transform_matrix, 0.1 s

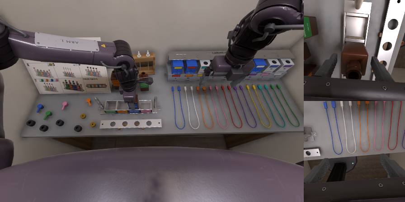R 414 -253 268, 0 0 -100, 0 -100 0, 110. L 446 88 98, 0 0 -100, -100 -1 0, 72. Base. Camera 122 -2 676, 48 -1 -88, -1 -100 0
right matrix: 1.000 0.000 -0.002 0.414 0.000 -1.000 0.002 -0.253 -0.002 -0.002 -1.000 0.268; gripper: 0.110
left matrix: 0.006 -1.000 0.005 0.446 -1.000 -0.006 -0.005 0.088 0.005 -0.005 -1.000 0.098; gripper: 0.072
base: 0.000 0.000 0.000

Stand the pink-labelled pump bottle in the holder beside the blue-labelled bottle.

right matrix: 1.000 0.000 -0.002 0.414 0.000 -1.000 0.001 -0.253 -0.002 -0.001 -1.000 0.268
left matrix: 0.006 -1.000 0.005 0.447 -1.000 -0.006 -0.005 0.087 0.005 -0.005 -1.000 0.108
